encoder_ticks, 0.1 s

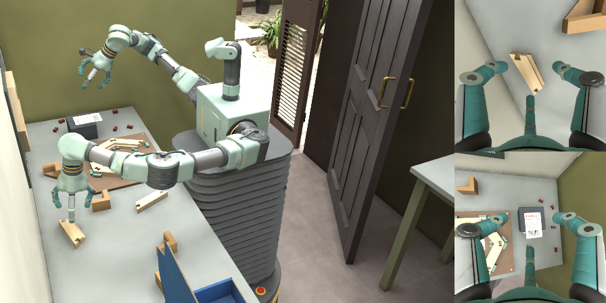R joints 135 68 -97 117 -140 127 -61, 460 -413 279, 54 -25 -81, -49 -87 -5, 83, tips 0 -49 147, 43 25 146, -43 24 146. L joints 99 17 -91 65 -123 107 -150, 642 110 82, 14 -1 -99, -95 -29 -14, 83, tips 0 49 147, 43 -25 147, -43 -24 146. Torso joints 265. Base. Camera 703 1248 1013, -40 -74 -55, -89 45 5
3579,2818,941,3382,455,3493,1356,83,0,-49,147,43,25,146,-43,24,146,3169,2246,1010,2783,643,3270,341,83,0,49,147,43,-25,147,-43,-24,146,265,0,0,2048

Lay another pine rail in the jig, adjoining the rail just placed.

3580,2818,941,3382,455,3493,1356,83,0,-49,147,43,24,147,-42,24,146,3154,2214,972,2661,668,3271,206,82,0,50,147,43,-25,147,-42,-24,146,265,0,0,2048
